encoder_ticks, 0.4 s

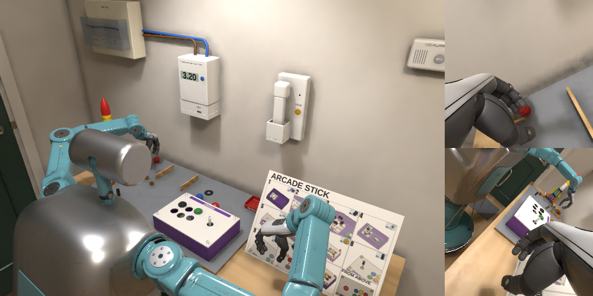R joints 124 93 -85 108 131 -96 -61, 381 -391 144, 0 0 -100, 6 100 0, 38, tips 16 20 124, 24 73 125, 7 73 125. L joints 130 59 -110 87 74 -66 51, 653 408 100, -1 0 -100, -94 -33 1, 34, tips 15 -22 124, 24 -72 125, 6 -72 125. Torso joints 151. Base. Camera -244 -684 842, 71 53 -46, 59 -81 -1
3460,3102,1079,3276,3542,958,1351,38,16,20,124,24,73,125,7,73,125,3525,2719,792,3041,2890,1300,2633,34,15,-22,124,24,-72,125,6,-72,125,151,0,0,2048

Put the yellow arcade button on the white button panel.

3459,3102,1078,3276,3541,958,1350,37,16,21,124,24,72,125,7,73,125,3444,2686,820,2772,2991,1398,2380,38,15,-21,124,24,-73,125,6,-74,125,151,0,0,2048
